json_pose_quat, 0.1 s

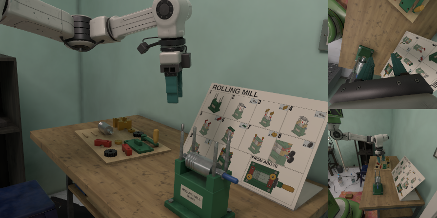R 322 -504 260, 4 -13 -99, 82 -57 10, 49. Base. Camera -355 -210 393, 91 -35 -23, -35 -94 4
{"arm": {"position": [0.322, -0.504, 0.260], "rotation": [0.066, 0.885, 0.461, -0.015], "gripper": 0.049}, "base": [0.000, 0.000, 0.000]}

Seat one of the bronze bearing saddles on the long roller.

{"arm": {"position": [0.357, -0.503, 0.259], "rotation": [0.094, 0.817, 0.569, -0.029]}}
